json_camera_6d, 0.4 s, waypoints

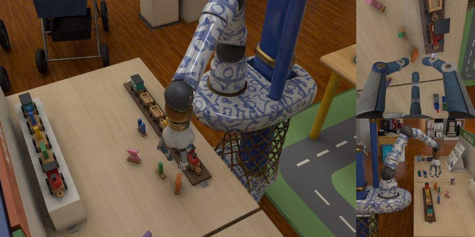R 1 120 1088, -1 71 71, 98 16 -15, 34, tips 0 -25 147, 22 12 147, -22 12 147. Base. Camera 1796, 0 -72 -70
{"arm": {"position": [0.001, 0.120, 1.088], "rotation": [0.220, -0.690, 0.689, 0.975, 0.159, -0.152], "gripper": 0.034, "thumb": [0.000, -0.025, 0.147], "index": [0.022, 0.012, 0.147], "middle": [-0.022, 0.012, 0.147]}, "base": [0.000, 0.000, 0.000]}

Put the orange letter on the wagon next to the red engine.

{"arm": {"position": [0.004, 0.165, 1.107], "rotation": [0.214, -0.685, 0.697, 0.977, 0.154, -0.149], "gripper": 0.034, "thumb": [0.000, -0.025, 0.147], "index": [0.022, 0.012, 0.147], "middle": [-0.022, 0.012, 0.147]}, "base": [0.000, 0.000, 0.000]}
